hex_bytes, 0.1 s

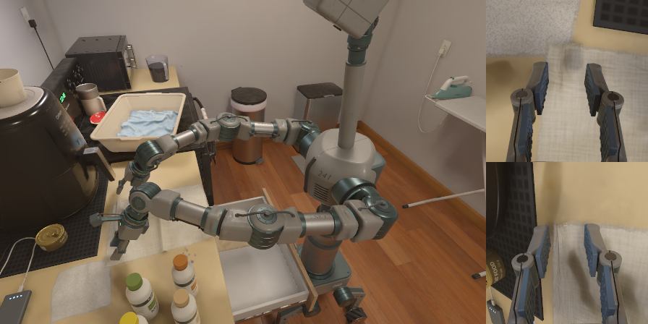R -421 680 679, -58 81 3, 78 55 29, 33. L -370 687 443, -54 82 -18, -38 -4 93, 36. Base. Camera 1170, 1 62 78, 100 -1 0

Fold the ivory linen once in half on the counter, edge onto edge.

8068557BC7957A5826A767A67F77AA8147716A7A12800800800
